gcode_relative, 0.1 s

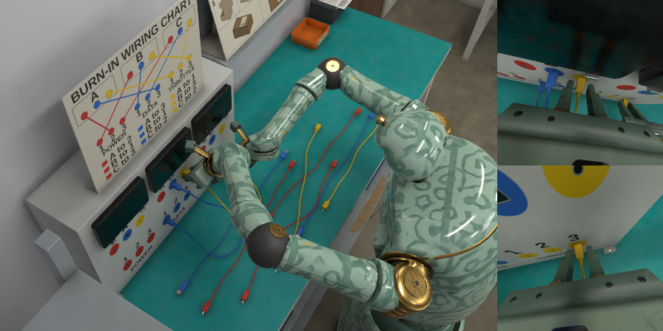R 673 -140 81, 65 -17 -74, -25 -97 1, 25. L 711 25 197, 65 -15 -74, -23 -97 0, 25. Base. Camera 277 825 1369, 20 -59 -78, -95 -32 0

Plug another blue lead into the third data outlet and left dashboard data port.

T1 G91 G1 X-2.1 Y0.8 Z2.7
T2 G91 G1 X-0.3 Y0.1 Z0.3
